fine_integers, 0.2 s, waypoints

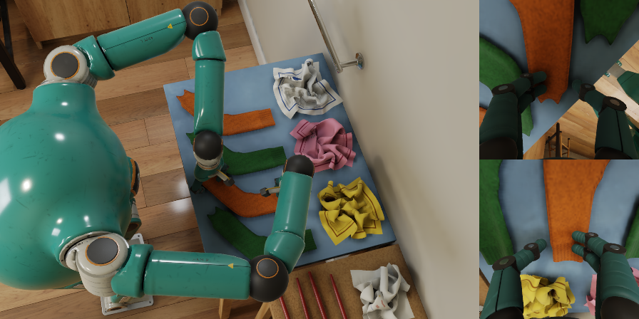R 550 -105 784, 0 1 -100, 0 100 1, 39, tips 0 -28 145, 12 27 146, -12 27 146. L 359 7 781, 0 -1 -100, -85 -52 0, 40, tips 0 29 145, 12 -27 146, -12 -28 146. Base. Camera 228 -532 2180, 15 38 -91, 96 -27 5
55007,-10479,78408,32,-31400,-102,3881,0,-2850,14544,1152,2741,14640,-1151,2741,14640,35887,661,78104,27352,-15325,130,3954,0,2914,14527,1152,-2750,14634,-1152,-2750,14634,0,0,0

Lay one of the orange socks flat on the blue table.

54992,-10480,78274,32,-31405,-118,3920,0,-2882,14551,1151,2778,14648,-1152,2778,14648,35904,663,78217,27354,-15327,144,3997,0,2945,14534,1151,-2790,14621,-1152,-2790,14621,-79,4,2
